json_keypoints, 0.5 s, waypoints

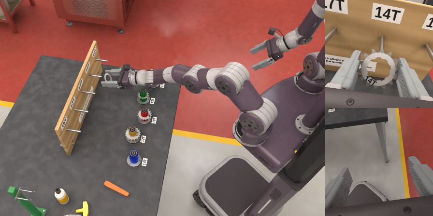R 312 -143 215, 49 52 -70, 72 -69 -2, 94. L 696 420 138, 74 63 -24, 65 -76 -1, 59. Base. Camera -171 842 1252, 43 -38 -82, -64 -77 3
{"right": {"points": [253.6, -205.6, 299.1, 270.8, -103.6, 215.7, 352.8, -182.8, 213.7]}, "left": {"points": [607.4, 344.3, 166.3, 721.3, 390.4, 137.3, 670.2, 450.2, 138.3]}, "base": [0.0, 0.0, 0.000]}

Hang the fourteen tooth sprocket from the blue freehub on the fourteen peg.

{"right": {"points": [253.7, -205.7, 298.9, 270.9, -103.7, 215.6, 353.0, -182.8, 213.7]}, "left": {"points": [631.7, 359.9, 161.1, 743.6, 411.3, 140.1, 698.7, 463.4, 141.1]}, "base": [0.0, -0.1, 0.000]}
